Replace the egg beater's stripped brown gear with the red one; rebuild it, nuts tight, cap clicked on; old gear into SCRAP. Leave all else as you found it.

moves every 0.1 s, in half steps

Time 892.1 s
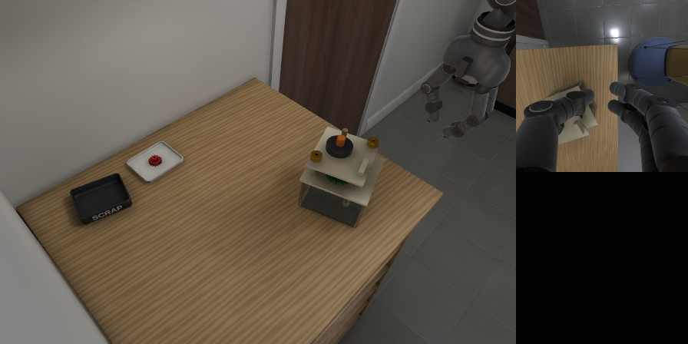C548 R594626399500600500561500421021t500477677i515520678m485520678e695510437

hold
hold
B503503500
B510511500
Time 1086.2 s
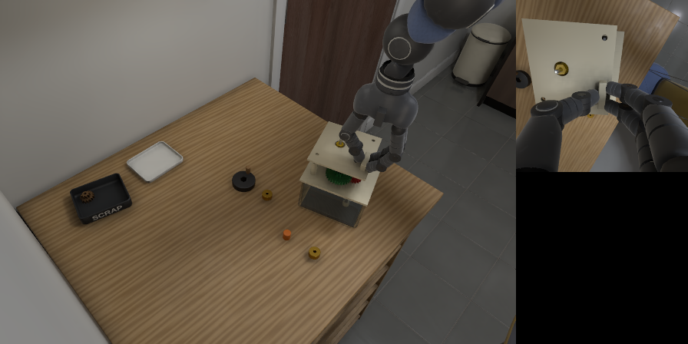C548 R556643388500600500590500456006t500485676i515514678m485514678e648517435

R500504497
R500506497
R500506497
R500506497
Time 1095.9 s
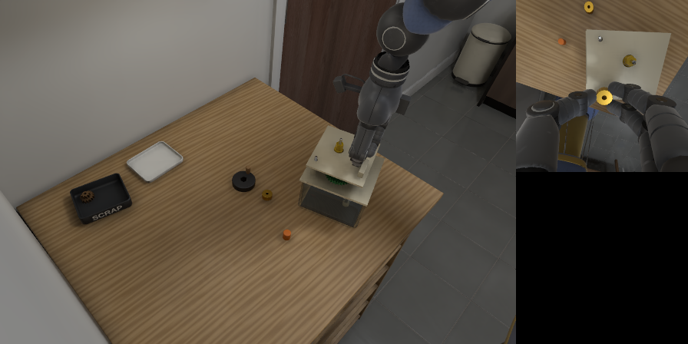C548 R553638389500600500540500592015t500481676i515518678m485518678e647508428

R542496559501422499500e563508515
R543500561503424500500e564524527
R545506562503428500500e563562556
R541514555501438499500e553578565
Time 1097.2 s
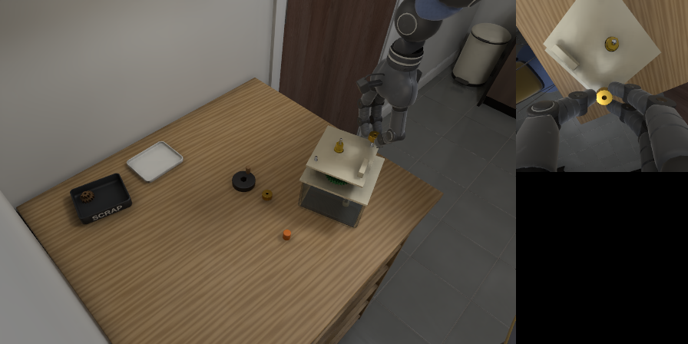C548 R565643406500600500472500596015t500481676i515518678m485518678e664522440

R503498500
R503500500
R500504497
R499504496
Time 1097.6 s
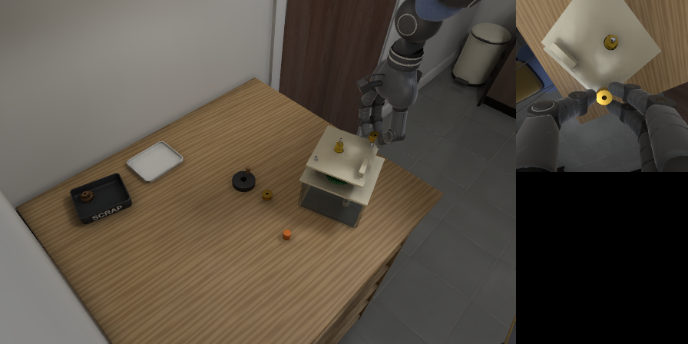C548 R565643407500600500472500596015t500481676i515518678m485518678e665522440

R500504497
R500504497
R500504497
R500506497
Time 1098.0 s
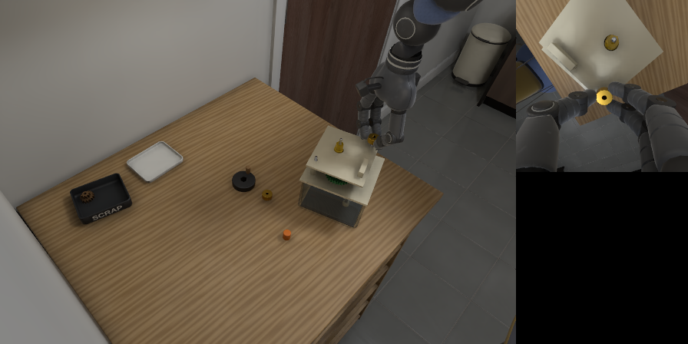C548 R565645407500600500472500596015t500481676i515518678m485518678e664523441

R500508497
R500506497
R500502497
Ri500494498m500497499
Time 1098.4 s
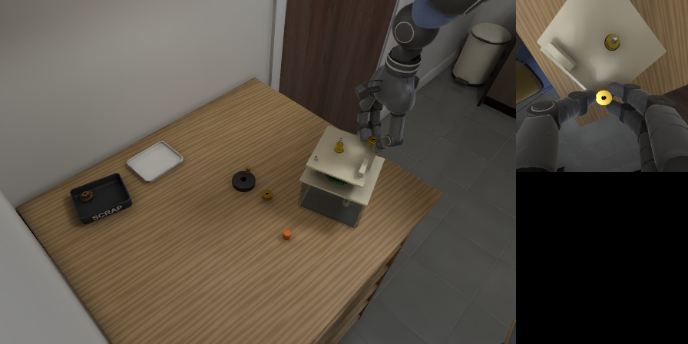C548 R565646406500600500472500596015t500481676i515518678m485517677e663524441

hold
hold
R500500497500540500500e504536524
R499500499500580500500t500509497m500496499
R499500501500596500500i500493498m500495499
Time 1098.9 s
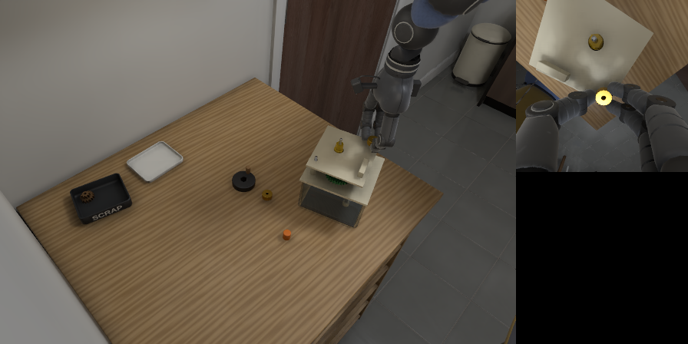C548 R565646407500600500510500599015t500480676i515517677m485517677e663528444

R499498499500596500500i500494498
R500500500500596500500e503512509
R499500501500596500500
R500500500500598500500e501510507
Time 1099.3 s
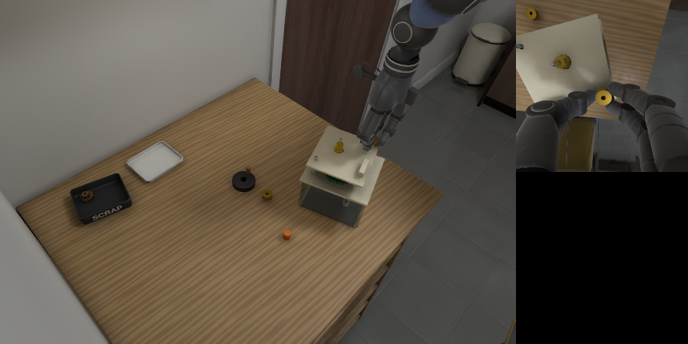C548 R565646407500600500574500567015t500480676i515517677m485517678e662530446

R501500501500594500500e503504503
R501500501500592500500e504494496
R501500501500594500500
R503500503500596500500e504508504
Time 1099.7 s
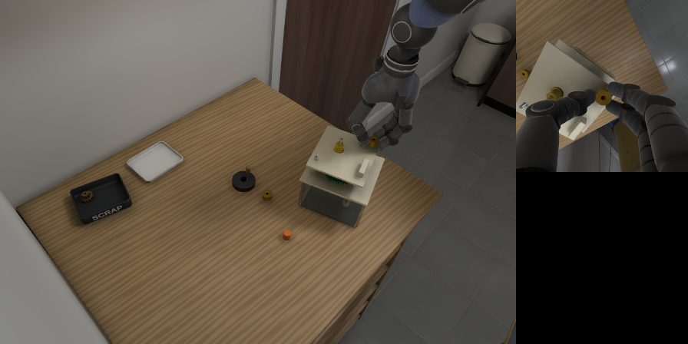C548 R564646407500600500600500503015t500480676i515517677m485517678e663530446

R503500503500596500500
R504500502500598500500e503510506
R504500499500598500500
R504500499500596500500e504512507
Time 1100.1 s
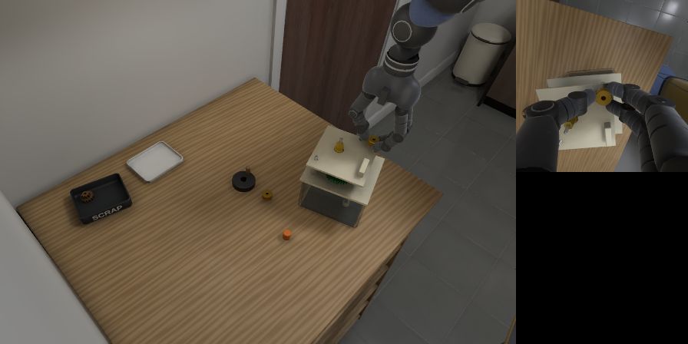C548 R565646408500600500577500436015t500480676i515517677m485517678e663531447

R506500500500596500500
R507500499499596499500e504512507
R506500497499596499500
R506500497500596500500e503512506
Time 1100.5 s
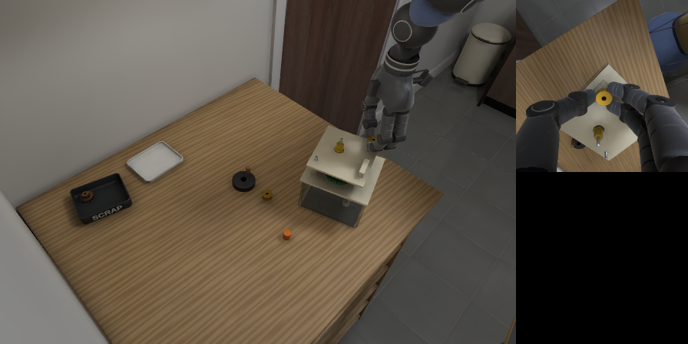C548 R565647408500600500515500401015t500481676i515517677m485518678e663533448

R506500497500598500500
R504500496499598499500e503512506
R504500496499598499500
R504500496500596500500e503510506
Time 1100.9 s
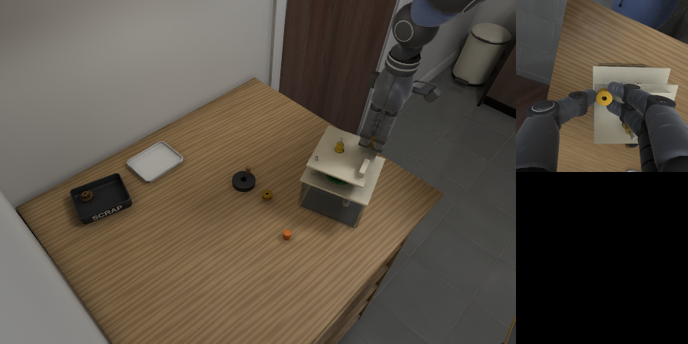C548 R566647408500600499445500417014t500481676i515518677m485518678e664535449

R503500494500594500500
R503500494500594500500e503510506
R500500494499592499500
R500500494499592499500e501510504
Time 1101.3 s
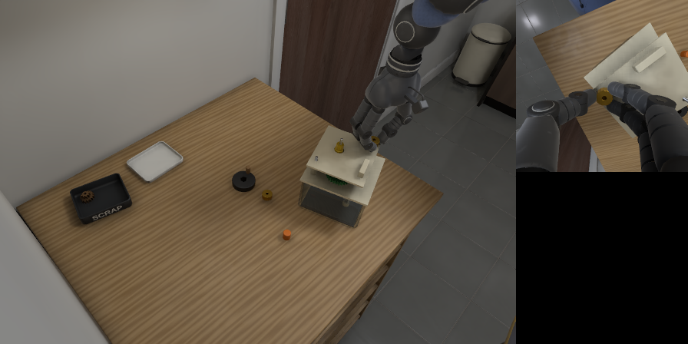C548 R566647407500600499404500472014t500481676i515518677m485518678e664536449

R499500496500592500500
R499498496500592500500e503510506
R499500496500592500500
R499500496500564500500
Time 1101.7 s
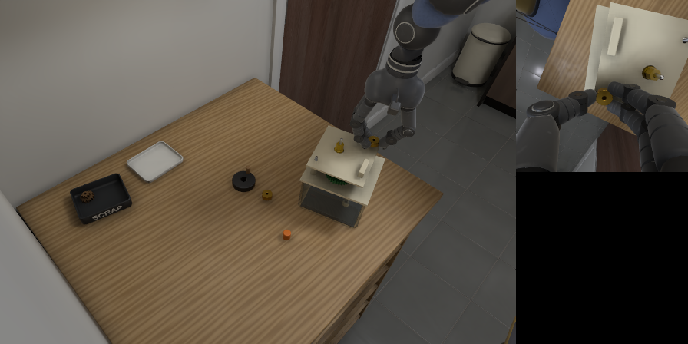C548 R566647407500600500408500538014t500481676i515518677m485518678e663537450

R500498497500526500500
R499500499500506500500
hold
R500498497
hold
R500498497
hold
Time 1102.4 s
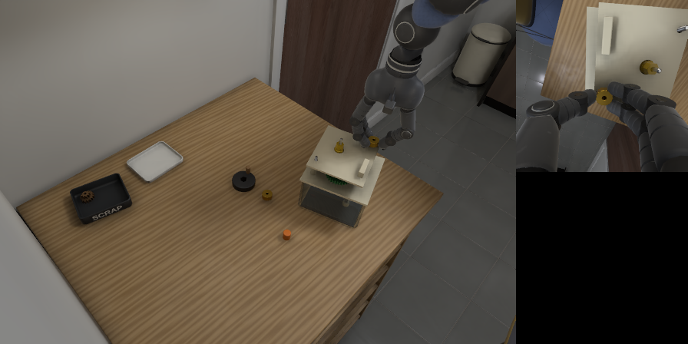C548 R566647407500600500410500543015t500481676i515518677m485518678e663538450

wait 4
Ri500495499m500494498
Rt500505498i500497499m500496498
R500498497500496500500t500501500i500499500m500499500e506496497
R500500497500490500500t500499500i500501500m500501500e507484490
R500500497500482500500t500497500i500503500m500503500e506480489
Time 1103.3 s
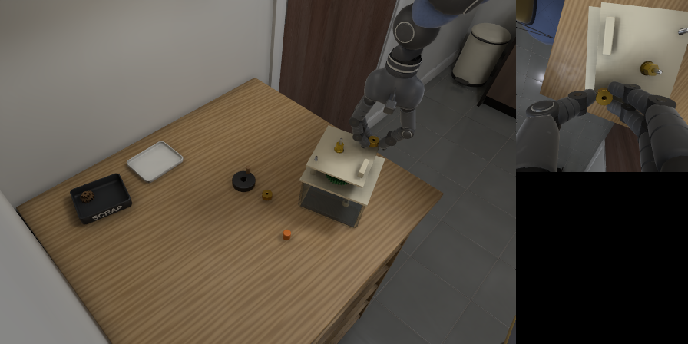C548 R566647407500600499408500540016t500480677i515519678m485518678e663536449

R500498497500466500500t500496500i500504500m500504500
R500496500501438501500t500494500i500506500m500507500e509496497
R501494501501416501500m500506500
R501492499500408500500m500504500e506496497
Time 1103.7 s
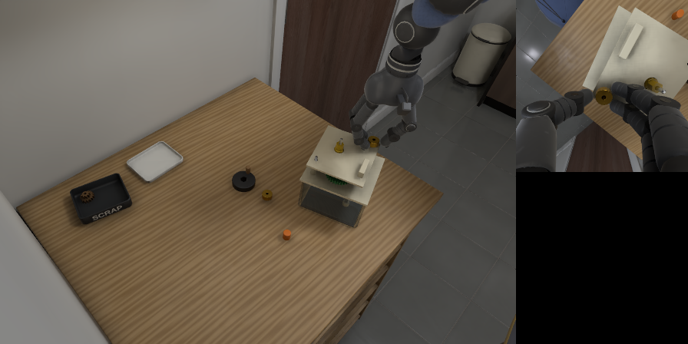C548 R566647407500600500400500506026t500475677i515523678m485523678e664533447

R500492497501408499500m500501500e502494496
R499494499503408500500e502494496
R497496500500408500500
R497496500500408500500e501496499
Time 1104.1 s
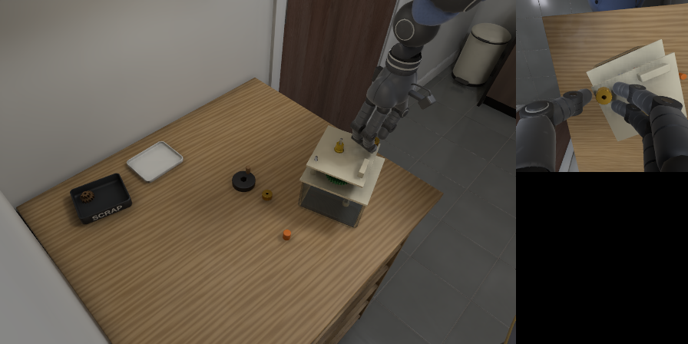C548 R566646407500600499425500434030t500473677i515525678m485526678e664531446

R500498500503406500500
R499496499503406500500e500494497
R497496497500408500500
R497496497500410500500e502496496
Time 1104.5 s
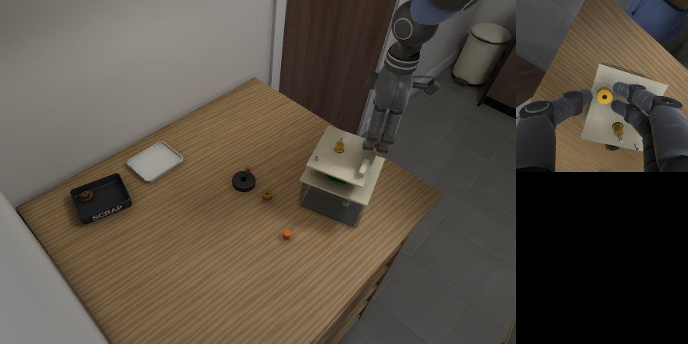C548 R565646408500600500478500403030t500473677i515525678m485526678e664529445

R497498497501408499500e498506504
R499498496503410500500
R499498496500408500500
R499496496500408500500e501498499
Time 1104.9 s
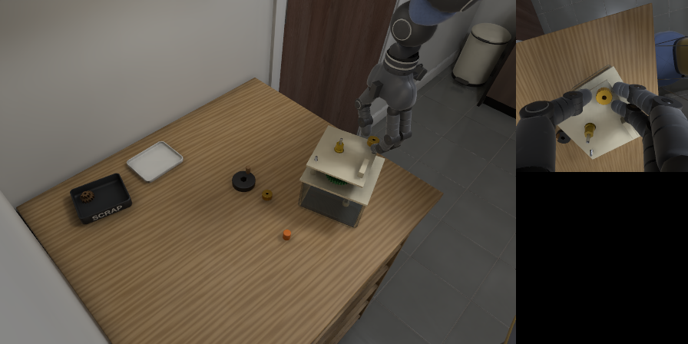C548 R565646408501600500553500415030t500473677i515525678m485526678e663530446

R497496494501406501500
R497498494501404501500e502494496
R499498496501402499500
R500496494501404499500
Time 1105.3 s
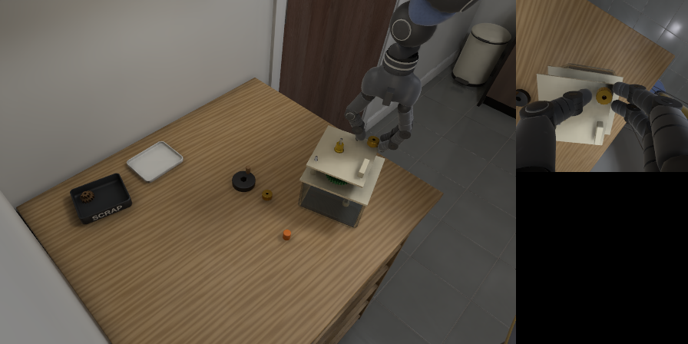C548 R564646407500600500596500473030t500473677i515525678m485526678e662528444

R500498494500404500500e506498497
R500498494500404500500
R500496494501402501500e506496497
R502496493501406501500
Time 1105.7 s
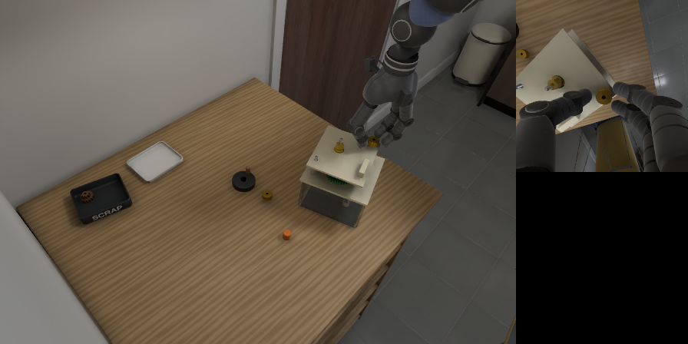C548 R564646407500600500590500544030t500473677i515525678m485526678e662526443

R503496494500406500500e506496497
R502500496501406499500
R502500496500408500500e504498499
R503502494500406500500
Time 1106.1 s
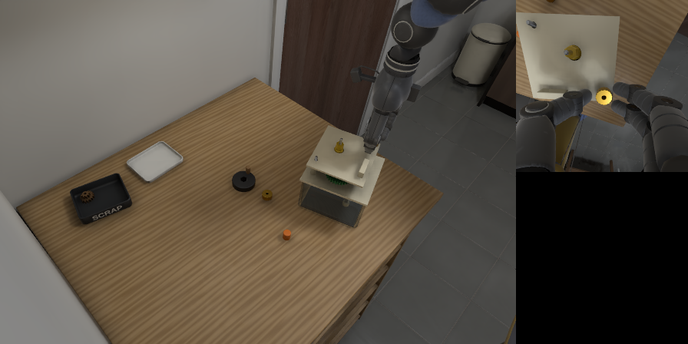C548 R565646406500600500539500592030t500473677i515525678m485526678e663524442

R504500496501408501500e507500499
R503502497501408501500
R503500497500428500500
R500498497500464500500
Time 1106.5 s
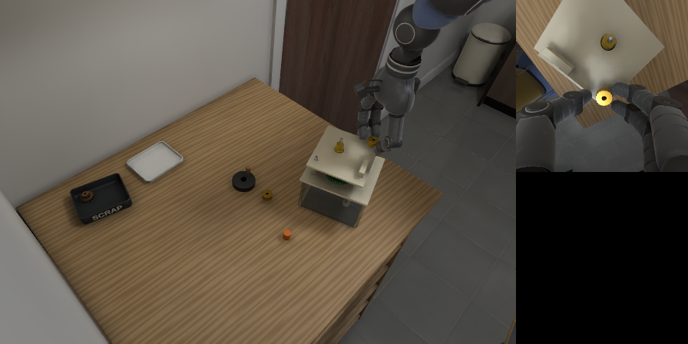C548 R565647406499600500475500597030t500473677i515525678m485526678e663524442

hold
R500498497
hold
R502498496501502499500t500505500i500495500m500495500
R503496494501504499500
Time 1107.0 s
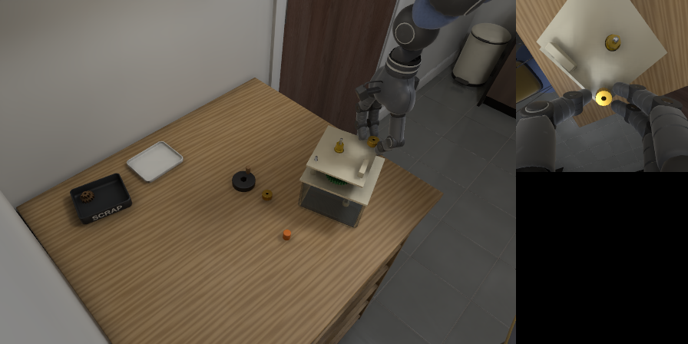C548 R565647406500600500472500596029t500474677i515525678m485525678e663524442

R503496494500506500500t500505500m500495500
R503498497500508500500t500505500i500495500m500495500e508502500
R503498497500512500500t500505500i500499500m500495500
R499496496500518500500t500505500i500501500m500495500
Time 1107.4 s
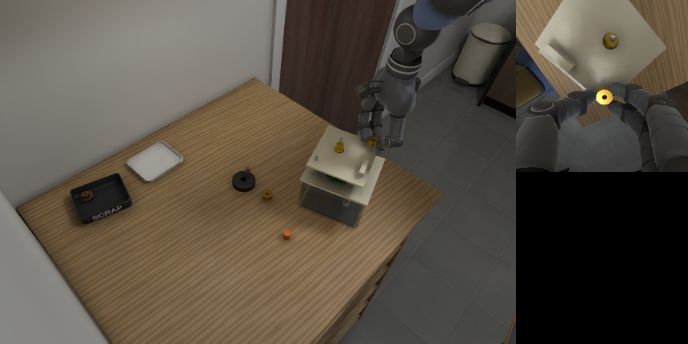C548 R566647406500600500478500598017t500480677i515521678m485519678e664524441

R499498496500538500500t500501500i500499500m500499500
R499498496500566500500t500503499i500495499m500497499e501508507
R497498497500586500500t500506497i500492498m500495498
R499498499500594500500t500507497m500494498e501510507
